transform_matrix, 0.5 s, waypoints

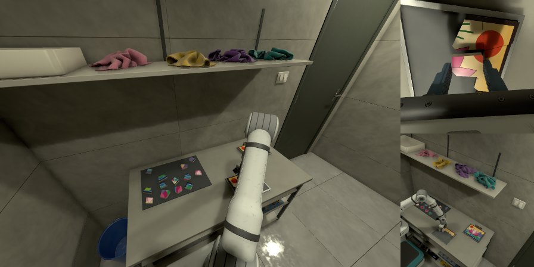R 428 -375 46, 0 0 -100, 98 19 0, 49. Base. Camera 5 115 824, 76 -32 -56, -39 -92 0
matrix: -0.193 0.981 0.005 0.428 0.981 0.193 -0.003 -0.375 -0.003 0.004 -1.000 0.046; gripper: 0.049
base: 0.000 0.000 0.000

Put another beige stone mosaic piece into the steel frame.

matrix: -0.193 0.981 0.005 0.428 0.981 0.193 -0.002 -0.375 -0.003 0.004 -1.000 0.038; gripper: 0.043
base: 0.000 0.000 0.001
